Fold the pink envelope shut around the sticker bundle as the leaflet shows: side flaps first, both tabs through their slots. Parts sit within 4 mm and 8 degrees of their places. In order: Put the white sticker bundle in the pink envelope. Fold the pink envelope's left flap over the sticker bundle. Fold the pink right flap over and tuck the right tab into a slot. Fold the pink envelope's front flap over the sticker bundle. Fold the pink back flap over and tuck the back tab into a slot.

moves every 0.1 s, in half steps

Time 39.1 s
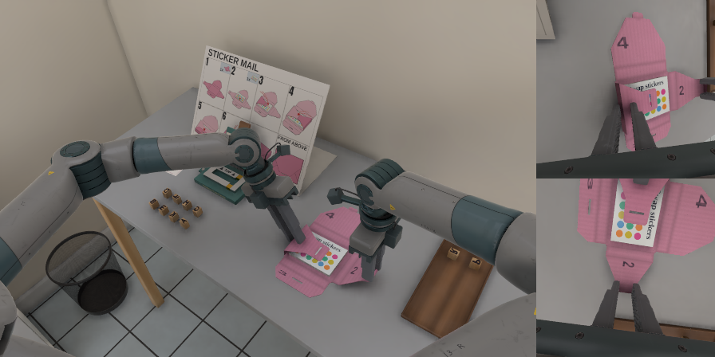C544 R537700376504600497561500580023e578610306 L499707405537589473571454447018e390642409

R482466513470498460500e428450627
R479466516470498460500
R474466519472498463500
R472468519477500470500
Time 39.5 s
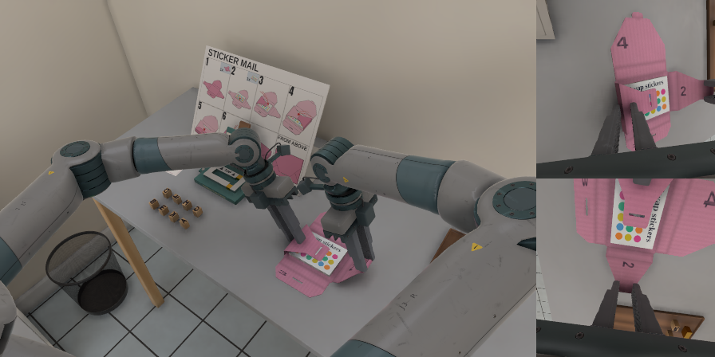C544 R534695379526595481560500580023e566603325 L499707405537589473571454447018e390642409

R476476515486500481500
R486486508493500490513
hold
hold
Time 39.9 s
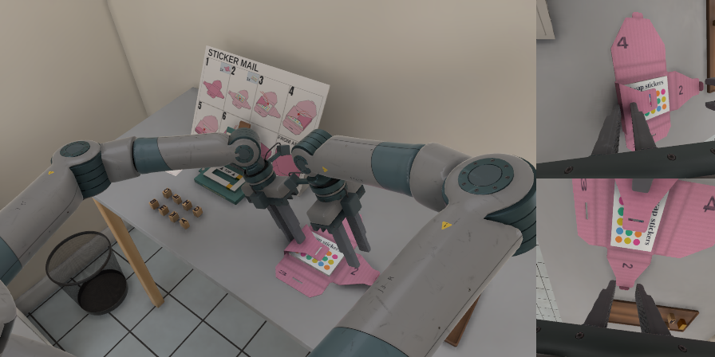C544 R532693381532592476560500580036e559600333 L499707405537589473571454447018e390642409

hold
R500498497501494502500
R510502493501460512500
R522504486500422523500
